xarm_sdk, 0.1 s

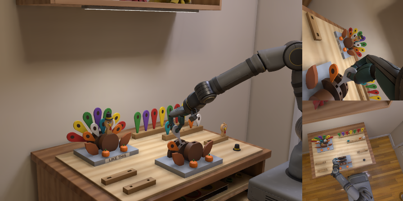R 478 223 1041, 19 -25 -95, 94 32 10, 0, tips 15 39 103, 18 54 108, 2 48 106. Base. Camera -438 1145 1464, 74 -63 -23, -65 -76 2
arm.set_servo_cartesian([478.5, 223.4, 1040.6, 173.9, 17.2, 107.0])
arm.set_gripper_position(0)
arm.move_thumb(14.8, 38.9, 102.7)
arm.move_index(18.4, 53.6, 107.8)
arm.move_middle(1.9, 48.3, 106.3)
base.move(0.0, 0.0, 0.0)

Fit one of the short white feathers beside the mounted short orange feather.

arm.set_servo_cartesian([478.6, 219.9, 1036.6, 175.1, 15.3, 107.9])
arm.move_thumb(15.6, 56.3, 93.1)
arm.move_index(17.8, 44.3, 105.6)
arm.move_middle(3.2, 39.5, 102.0)
base.move(0.0, 0.1, 0.0)
